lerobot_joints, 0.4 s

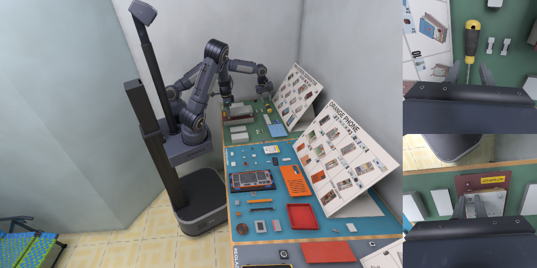R joints -24 34 10 119 -34 43 85, 348 -34 91, 1 2 -100, 41 91 2, 19. L joints -25 73 -15 45 -4 61 85, 659 -20 66, 14 -7 -99, -88 44 -16, 41. Torso joints 498. Base. Camera -142 -1081 766, 21 79 -57, 91 -37 -19
{"right_j1.pos": -23.6, "right_j2.pos": 33.9, "right_j3.pos": 10.3, "right_j4.pos": 118.5, "right_j5.pos": -33.6, "right_j6.pos": 43.2, "right_j7.pos": 84.8, "right_grip.pos": 17, "left_j1.pos": -25.4, "left_j2.pos": 72.5, "left_j3.pos": -14.9, "left_j4.pos": 44.5, "left_j5.pos": -4.1, "left_j6.pos": 61.2, "left_j7.pos": 84.9, "left_grip.pos": 37, "t1.pos": 497.8, "forward.pos": 0.0, "left.pos": 0.0, "turn_left.pos": 0.0}

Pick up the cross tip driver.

{"right_j1.pos": -22.7, "right_j2.pos": 32.0, "right_j3.pos": 11.2, "right_j4.pos": 118.2, "right_j5.pos": -32.4, "right_j6.pos": 44.7, "right_j7.pos": 83.1, "right_grip.pos": 17, "left_j1.pos": -25.1, "left_j2.pos": 73.3, "left_j3.pos": -14.8, "left_j4.pos": 44.1, "left_j5.pos": -4.1, "left_j6.pos": 60.9, "left_j7.pos": 84.6, "left_grip.pos": 37, "t1.pos": 497.9, "forward.pos": 0.0, "left.pos": 0.0, "turn_left.pos": 0.0}
